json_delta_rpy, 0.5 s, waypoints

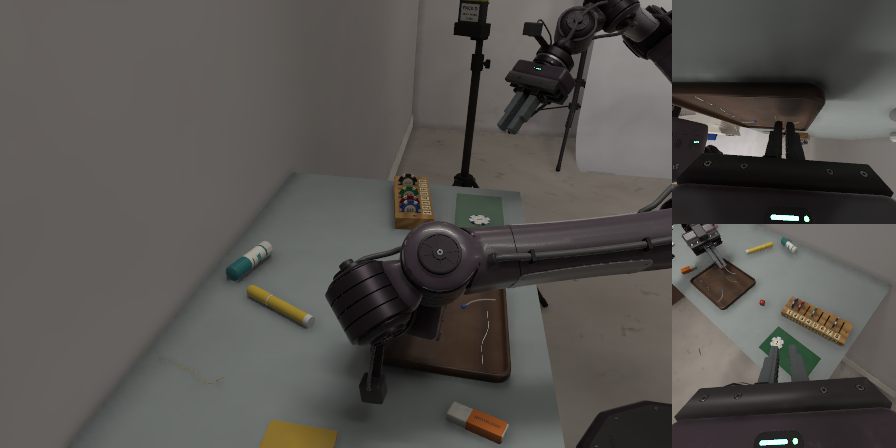R 499 -100 170, 48 47 -74, 70 -71 0, 14. L 628 335 33, -14 -80 -59, 99 -17 0, 5. Camera 591 947 462, 19 -87 -44, -98 -22 0

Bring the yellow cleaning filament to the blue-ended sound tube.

{"right": {"position": {"x": 0.2, "y": -0.1, "z": -0.1}}, "left": {"position": {"x": -0.2, "y": 0.1, "z": 0.0}, "rotation": {"roll": 0.0, "pitch": -0.1, "yaw": 0.0}, "grip": 0.27}}
